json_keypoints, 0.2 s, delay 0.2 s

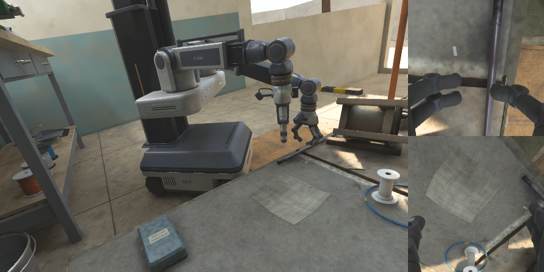R 469 -360 239, 0 0 -100, 0 100 0, 126, tips 0 -75 146, 12 74 147, -12 74 147. L 554 -125 65, -10 -9 -99, -72 69 1, 31, tips 0 24 130, 12 -24 130, -12 -24 130. Camera 468 -1070 537, -34 86 -38, 94 30 -17
{"right": {"points": [468.9, -359.9, 359.1, 468.7, -432.9, 239.1, 468.6, -286.8, 239.2], "thumb": [0.0, -74.9, 145.6], "index": [11.5, 73.6, 146.8], "middle": [-11.5, 73.6, 146.8]}, "left": {"points": [565.5, -114.5, 184.3, 535.7, -107.7, 65.5, 572.4, -143.0, 65.2], "thumb": [0.0, 24.5, 129.6], "index": [11.5, -23.6, 130.4], "middle": [-11.5, -23.6, 130.4]}}

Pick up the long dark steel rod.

{"right": {"points": [468.9, -359.8, 359.2, 468.7, -432.8, 239.2, 468.6, -286.7, 239.2]}, "left": {"points": [577.2, -107.5, 144.5, 557.4, -89.6, 24.8, 594.5, -124.3, 24.2], "thumb": [0.0, 24.3, 129.5], "index": [11.5, -23.7, 130.3], "middle": [-11.5, -23.7, 130.3]}}
